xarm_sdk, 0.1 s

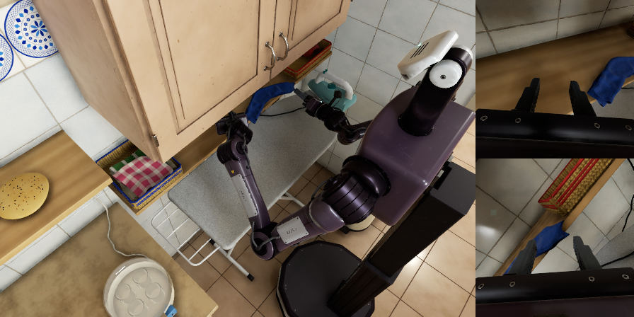R 527 -274 1142, 96 -28 -11, -28 -70 -66, 55. L 618 94 1229, 75 -43 -50, -50 -87 0, 44. Base. Camera -4 674 2140, 41 -42 -81, -73 -68 -2
right.set_servo_cartesian([527.2, -273.6, 1142.0, -99.1, -47.9, -99.3])
right.set_gripper_position(425)
left.set_servo_cartesian([618.1, 94.4, 1229.2, 179.6, -60.2, -29.6])
left.set_gripper_position(341)
base.move(0.0, 0.0, 0.0)

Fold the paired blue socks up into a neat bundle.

right.set_servo_cartesian([528.2, -273.0, 1141.5, -98.1, -40.3, -100.6])
left.set_servo_cartesian([618.0, 94.2, 1229.3, 179.6, -60.2, -29.6])
base.move(0.0, -0.1, 0.0)
